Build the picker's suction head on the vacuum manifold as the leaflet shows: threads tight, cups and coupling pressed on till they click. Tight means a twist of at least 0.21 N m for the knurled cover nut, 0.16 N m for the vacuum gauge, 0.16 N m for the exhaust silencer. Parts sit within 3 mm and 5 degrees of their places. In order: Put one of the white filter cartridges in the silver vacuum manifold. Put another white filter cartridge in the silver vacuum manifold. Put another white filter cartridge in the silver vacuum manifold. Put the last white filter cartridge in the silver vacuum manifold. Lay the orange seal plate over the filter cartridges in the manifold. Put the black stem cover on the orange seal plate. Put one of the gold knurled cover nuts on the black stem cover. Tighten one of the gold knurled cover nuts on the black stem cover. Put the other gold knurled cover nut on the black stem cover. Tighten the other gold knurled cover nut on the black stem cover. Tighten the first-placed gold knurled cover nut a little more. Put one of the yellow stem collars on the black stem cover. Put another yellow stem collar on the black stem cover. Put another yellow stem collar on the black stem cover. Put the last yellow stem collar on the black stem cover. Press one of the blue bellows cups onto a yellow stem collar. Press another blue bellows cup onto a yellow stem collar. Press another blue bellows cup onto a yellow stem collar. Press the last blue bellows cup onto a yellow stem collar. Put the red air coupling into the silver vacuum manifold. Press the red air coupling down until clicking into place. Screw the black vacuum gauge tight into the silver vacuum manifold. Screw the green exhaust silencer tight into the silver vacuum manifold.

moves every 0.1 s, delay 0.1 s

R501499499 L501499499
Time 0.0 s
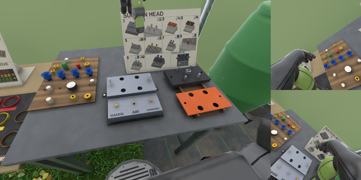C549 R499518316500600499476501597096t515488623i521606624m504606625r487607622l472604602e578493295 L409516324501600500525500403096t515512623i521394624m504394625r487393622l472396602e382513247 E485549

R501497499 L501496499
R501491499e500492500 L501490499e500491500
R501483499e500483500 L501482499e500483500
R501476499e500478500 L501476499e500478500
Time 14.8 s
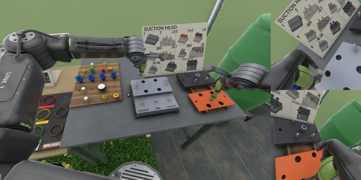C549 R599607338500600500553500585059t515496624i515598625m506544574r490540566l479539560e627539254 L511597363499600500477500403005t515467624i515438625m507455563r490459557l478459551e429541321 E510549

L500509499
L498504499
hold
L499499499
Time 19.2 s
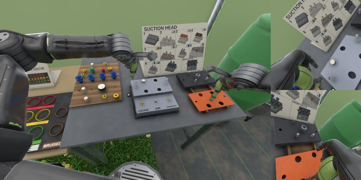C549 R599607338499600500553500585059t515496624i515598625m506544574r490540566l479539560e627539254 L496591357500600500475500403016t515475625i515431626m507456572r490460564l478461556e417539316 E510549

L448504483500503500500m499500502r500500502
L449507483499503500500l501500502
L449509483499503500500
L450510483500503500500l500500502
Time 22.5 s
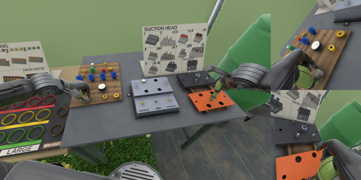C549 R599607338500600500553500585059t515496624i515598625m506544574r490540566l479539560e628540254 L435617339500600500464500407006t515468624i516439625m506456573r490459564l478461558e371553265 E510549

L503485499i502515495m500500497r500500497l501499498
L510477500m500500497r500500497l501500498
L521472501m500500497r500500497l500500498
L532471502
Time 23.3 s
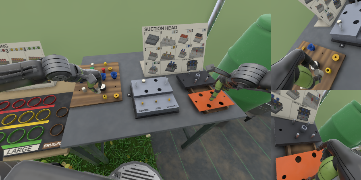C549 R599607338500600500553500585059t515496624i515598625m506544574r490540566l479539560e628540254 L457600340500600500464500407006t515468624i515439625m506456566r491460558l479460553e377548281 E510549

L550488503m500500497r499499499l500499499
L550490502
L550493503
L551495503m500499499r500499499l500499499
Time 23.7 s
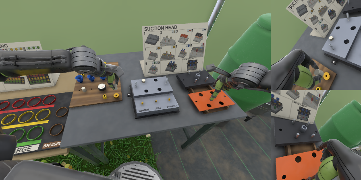C549 R599607338500600500553500585059t515496624i515598625m506544574r490540566l479539560e627539254 L479595342500600500464500407006t515468624i515439625m506456563r490459557l478459552e392542301 E510549

L551497503e549493532
L551499503e550492527
L550502503
L544507502
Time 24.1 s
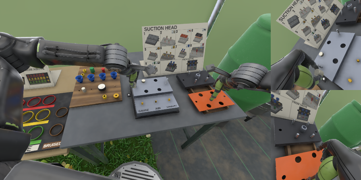C549 R599607338500600500553500585059t515496624i515598625m506544574r490540566l479539560e627539254 L502594343500600500464499407006t515468624i515439625m506455562r490458556l478458551e413539315 E510549

L534510502
L522513501
L509514500
L501511499
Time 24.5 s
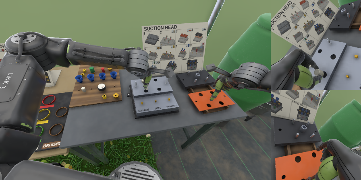C549 R599607338499600500553500585059t515496624i515598625m506544574r490540566l479539560e627539254 L515599344500600499464499407006t515468624i515439625m506455562r490458556l478458551e428541321 E510549

hold
hold
hold
L499499500
L498500500
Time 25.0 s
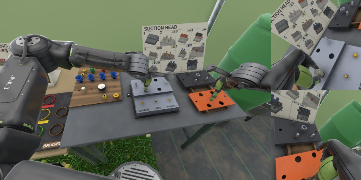C549 R599607338500600500553500585059t515496624i515598625m506544574r490540566l479539560e627539254 L516602344500600500464500407006t515468624i515439625m506455562r490458556l478458551e429543321 E510549

L498502500
L498503500
L498503499
L499503499
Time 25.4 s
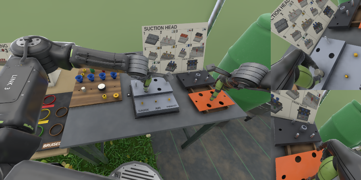C549 R599607338500600500553500585059t515496624i515598625m506544574r490540566l479539560e627539254 L515603345500600500464500407006t515468624i515439625m506455562r490458556l478458551e429544321 E510549

L499504499
L499504499
L499504499
L499503499
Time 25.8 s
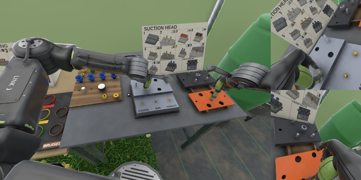C549 R599607338500600500553500585059t515496624i515598625m506544574r490540566l479539560e627539254 L515605345500600500464500407006t515468624i515439625m506455562r490458556l478458551e429545321 E510549

L499503499
L499504499
L499504499e502498500
L499499499e499499500
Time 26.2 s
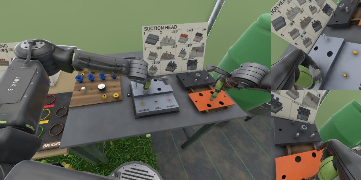C549 R599607338500600500553500585059t515496624i515598625m506544574r490540566l479539560e627539254 L515606345500600500464500407006t515468624i515439625m506455562r490458556l478458551e429546321 E510549

Le500502500
hold
hold
hold
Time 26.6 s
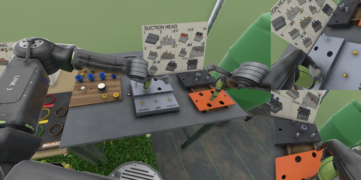C549 R599606338500600500553500585059t515496624i515598625m506544574r490540566l479539560e627539254 L515606345500600500464500407006t515468624i515439625m506455562r490458556l478458551e429545321 E510549

hold
Lt501487496i502512496r500499500
Lt500495499i501505499
Lt500501500i500499500r500501500
Lt500503500i499497500r500501500
Lt500504500i499495500
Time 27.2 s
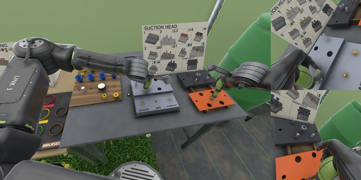C549 R599606338500600500553500585059t515496624i515598625m506544574r490540566l479539560e627539254 L515606345500600500464500407008t515469625i516438626m506455562r490458556l478458551e429545321 E510549

Li500496500
hold
Li500498500
L498498500i500498500
L498489500
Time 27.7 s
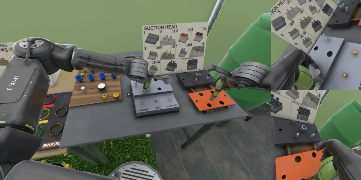C549 R599606338500600500553500585059t515496624i515598625m506544574r490540566l479539560e627539254 L515606345500600500464500407014t514473625i515434625m506455562r490458556l478458551e429545321 E510549

L497478500t501502500i500498500m500501502r500500502l500501501
L487470500i500499500m500502507r500500504l500502504
L474467502m500501509r500501503l501503504
L461473504m500501507r500501506l501501505
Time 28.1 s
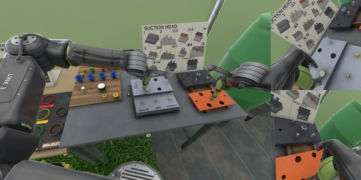C549 R599606338499600500553500585059t515496624i515598625m506544574r490540566l479539560e627539254 L513598345500600500464500407016t515474625i515431625m506456565r490458558l478459552e426541320 E510549

L452484505m500500505
L447493505i500501500m500500502r500500504l500500503e455501478
L446499505m500499502e455502474
L448503506r500500502l500500502
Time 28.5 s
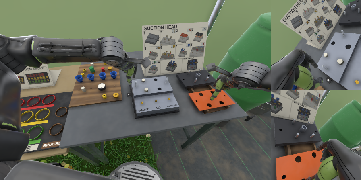C549 R599607338499600500553500585059t515496624i515598625m506544574r490540566l479539560e627539254 L494591347500600500464500407016t515475624i515431625m506457573r490459564l479461558e408540312 E510549

L448506505
L448507505m500500501
L448508505
L448510506
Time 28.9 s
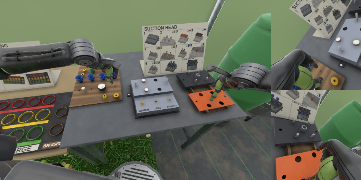C549 R599607338500600500553500585059t515496624i515598625m506544574r490540566l479539560e627539254 L471593350500600500464500407016t515475624i515432625m506457574r490459566l478461559e390544298 E510549

L448511506
L449512505
L450512505
L453512505
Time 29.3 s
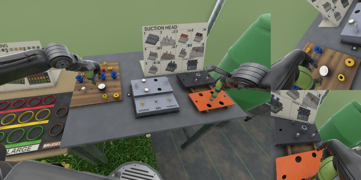C549 R599607338500600500553500585059t515496624i515598625m506544574r490540566l479539560e628539254 L448598353500600500464500407016t515475624i515432625m506457574r490459566l478461559e378549283 E510549

L456511505
L466509503
L476507502
L487503501
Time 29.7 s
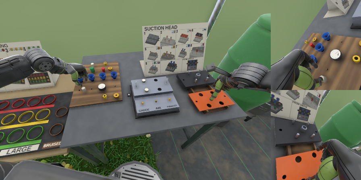C549 R599607338500600500553500585059t515496624i515598625m506544574r490540566l479539560e628539254 L430604356500600500464500407016t515475624i515432625m506457574r490459566l478461559e373551273 E510549

L496500500
hold
hold
hold
hold
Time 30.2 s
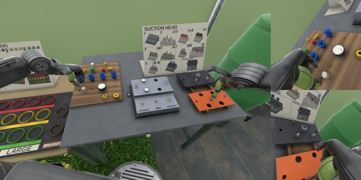C549 R599607338500600500553500585059t515496624i515598625m506544574r490540566l479539560e628539254 L426605356500600500464500407016t515475624i515432625m506457574r490459566l478461559e373551271 E510549

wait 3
L502509498
L502520497
L501521498
L501517499
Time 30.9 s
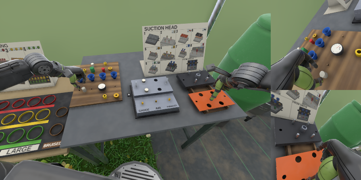C549 R599607338500600500553500585059t515496624i515598625m506544574r490540566l479539560e628539254 L427610356500600500464500407016t515475624i515432625m506457574r490459566l478461559e373552272 E510549

L501512499
L500509499
L500504499
hold
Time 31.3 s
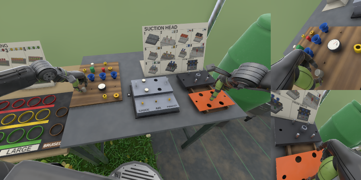C549 R599607338500600500553500585059t515496624i515598625m506544574r490540566l479539560e628539254 L427616356500600500464500407016t515475624i515432625m506457574r490459566l478461559e373553273 E510549

hold
L500499499t500495500i500505500
hold
Lt500495500i500505500
Lt500495500i500505500
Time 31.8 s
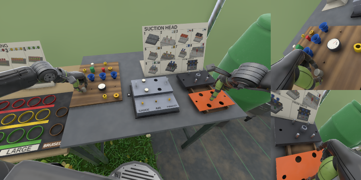C549 R599607338500600500553500585059t515496624i515598625m506544574r490540566l479539560e628539254 L427616356500600500464500407010t515471625i515435626m506457574r490459566l478461559e373553273 E510549

Li500505500
Lt500498499i500503499
Lt500492497i501509497m500500498r500500499l501500499
Lt501486495i502514495m500500497r500500497l501500497
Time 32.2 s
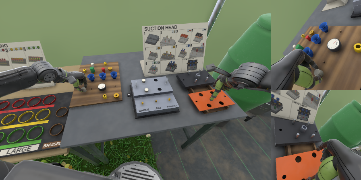C549 R599607338500600500553500585059t515496624i515598625m506544574r490540566l479539560e628539254 L427616356500600500464500407007t515469625i515438626m506457574r490459566l478461559e373553273 E510549

L501498499t501484495i502515495m500500497
L503491499m500500497r500500497l501500497
Re500501500 L508482500m500500497r500500497e501494504
L520479502i503515495m500500497l500500498
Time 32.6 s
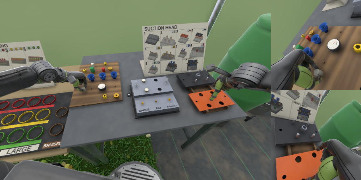C549 R599607338500600500553500585059t515496624i515598625m506544574r490540566l479539560e628539254 L427615356500600500464500407005t515468624i515439625m506456571r490460563l479461556e373553273 E510549

L533479503m500500497r500500497l500500498
L542481503
L547482503m500500497r500499497l500499498
L548485503
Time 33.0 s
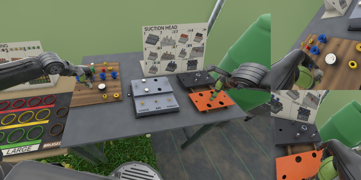C549 R599607338500600500553500585059t515496624i515598625m506544574r490540566l479539560e628540254 L440607357500600500464500407006t515468624i517439625m507456567r491460559l479461554e377550281 E510549

L548487504m500500497r499499498l500499498e523491534
L549488504e527489535
L550488504
L550490503t502485496m500499499r500499499l500499499
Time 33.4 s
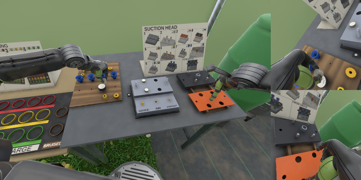C549 R599607338500600500553500585059t515496624i515598625m506544574r490540566l479539560e628540254 L462601359500600500464500407006t515468624i517439625m507456564r490459557l479459552e387547296 E510549

L549491503
L549492504e539492529
L549493504501500500500
L550493504
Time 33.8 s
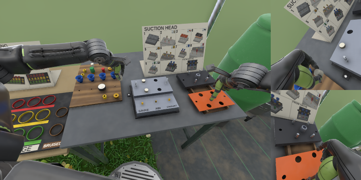C549 R599607338500600500553500585059t515496624i515598625m506544574r490540566l479539560e627540254 L484597361500600500464500407006t515468624i517439625m507455563r490458556l478458551e402544309 E510549

L550494504t503485495r500499499
L549496504e546496518
L549497504e548496515
L549499503e548500512
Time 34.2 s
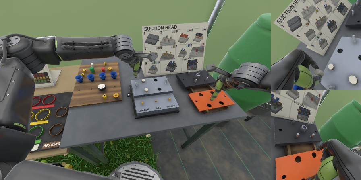C549 R599607338500600500553500585059t515496624i515598625m506544574r490540566l479539560e627540254 L506595363500600500464500407006t516468624i517439625m507455563r490457556l478458551e422542319 E510549

L547502503e548503509
L538506503e539504505
L528509502
L515512501
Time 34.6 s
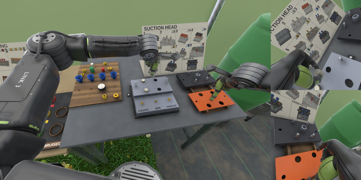C549 R599607338500600500553500585059t515496624i515598625m506544574r490540566l479539560e627540254 L526596364499600500464500407006t516468624i517439625m507455563r490457556l478458551e441542323 E510549

L505512500
L500507499
L499502499
hold
